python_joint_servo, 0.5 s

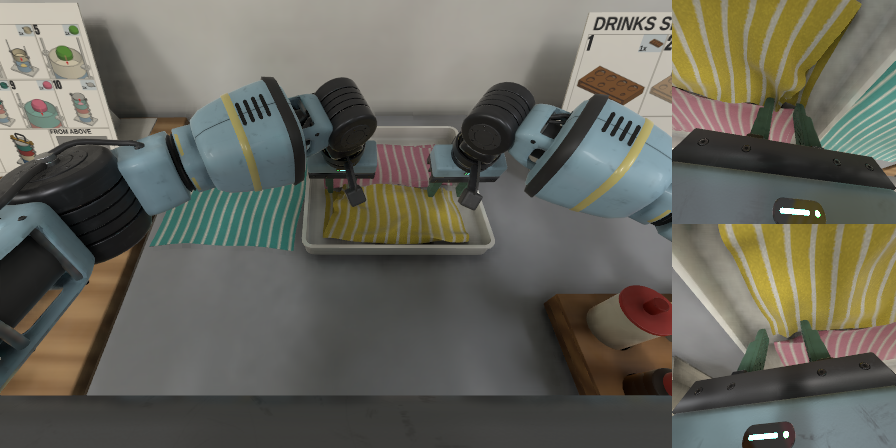R joints 95 38 -74 92 61 -83 51, 596 -215 23, 25 0 -97, -1 100 -1, 46. L joints 102 6 -83 72 59 -84 66, 602 -9 28, 27 0 -96, 0 100 0, 28. Torso joints 393. Base. Head 0 55. Camera 191 0 485, 57 0 -82, 0 -100 0
right.servo_j([1.666, 0.667, -1.300, 1.604, 1.064, -1.442, 0.892])
right.gripper.move(0.046)
left.servo_j([1.784, 0.100, -1.448, 1.248, 1.031, -1.460, 1.145])
left.gripper.move(0.028)
torso.move(0.393)
base.move(0.000, 0.000, 0.000)
head.move(0.000, 0.960)

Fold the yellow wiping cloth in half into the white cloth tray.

left.servo_j([1.784, 0.083, -1.447, 1.232, 1.029, -1.460, 1.145])
left.gripper.move(0.013)
